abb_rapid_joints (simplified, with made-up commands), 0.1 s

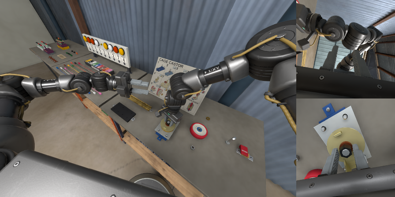R joints 111 -3 -127 105 -48 12 -127, 458 -28 73, 0 0 -100, 62 78 0, 32. L joints 82 61 -92 125 1 26 -9, 441 104 324, 0 -100 0, 0 0 100, 34. Torso joints 739. Base. Camera 129 19 596, 68 16 -72, 23 -97 0
T_ROB_R: MoveAbsJ [111.1,-2.9,-127.3,104.6,-48.1,11.6,-126.7], v10, fine, tool0;
T_ROB_R: g_MoveTo 31.8;
T_ROB_L: MoveAbsJ [82.4,61.0,-92.3,124.7,1.2,26.2,-9.3], v10, fine, tool0;
T_ROB_L: g_MoveTo 33.5;
Set_torso [739.0];
Set_base [0.0,0.0,0.0];

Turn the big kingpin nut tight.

T_ROB_R: MoveAbsJ [111.2,-2.8,-127.2,104.8,-48.1,11.6,-126.3], v20, fine, tool0;
T_ROB_R: g_MoveTo 12.8;
